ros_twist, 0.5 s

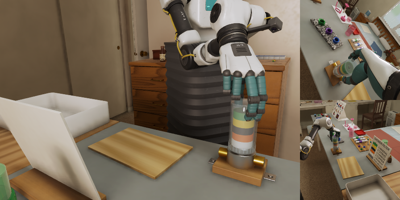R 587 -231 145, 0 -1 -100, 95 -30 0, 64, tips 15 7 124, 23 87 125, 6 86 125, -10 40 66, -22 40 57. Camera 964 -538 296, -93 24 -27, 26 96 -5

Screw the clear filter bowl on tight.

twist: {linear: {x: 0.000, y: 0.001, z: 0.001}, angular: {x: 0.01, y: 0.00, z: 1.96}}
gripper: {position: 0.064}
thumb: {thumb_x: 0.000, thumb_y: 0.000, thumb_z: 0.000}
index: {index_x: 0.000, index_y: 0.000, index_z: 0.000}
middle: {middle_x: 0.000, middle_y: 0.000, middle_z: 0.000}
ring: {ring_x: 0.000, ring_y: 0.000, ring_z: 0.000}
little: {little_x: 0.001, little_y: 0.000, little_z: 0.004}
